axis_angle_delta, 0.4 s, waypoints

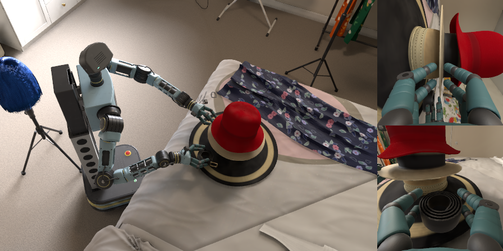R 490 -445 928, 98 -9 -17, -9 -100 0, 63, tips 19 -40 131, 19 40 131, -19 47 131, -19 -47 131. L 611 -264 958, 53 -85 -7, 3 -6 100, 12, tips 18 14 131, 19 -14 131, -19 -15 131, -19 14 131. Camera 71 -1253 2389, 22 56 -80, 95 -32 4

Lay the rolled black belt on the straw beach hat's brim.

right position: 0.4 0.1 -0.5; gripper: 6.4; thumb: 0.0 0.0 0.0; index: 0.0 0.1 0.0; middle: 0.0 -4.8 -1.1; ring: 0.0 4.7 -1.1
left position: 0.0 0.0 0.0; gripper: 1.1; thumb: 0.0 0.0 0.0; index: 0.0 0.0 0.0; middle: 0.0 0.0 -0.1; ring: 0.0 0.0 0.0
